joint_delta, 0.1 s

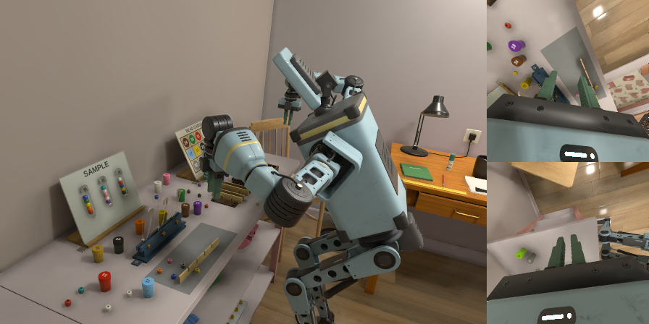R joints 38 113 7 121 115 -88 122, 380 -424 182, 0 -1 -100, -100 2 0, 13. L joints 150 90 -93 119 -78 110 -101, 369 458 169, 0 0 -100, -73 69 0, 41. Torso joints 301. Base. Camera -43 1348 677, 32 -87 -38, -92 -37 8

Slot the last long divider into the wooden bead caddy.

L473565506463451499534497 B500500500
